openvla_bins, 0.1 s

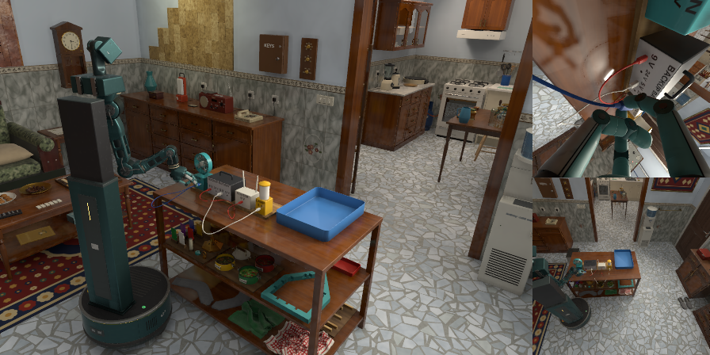R -414 45 2244, 71 59 38, 66 -75 -9, 20, tips 0 30 106, 12 7 149, -10 6 149. Base. Camera 1040, 3 -92 -39

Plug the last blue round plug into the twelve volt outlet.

145 132 122 122 107 126 39 128 128 128 128 128 128 128 128 128 128 128 128
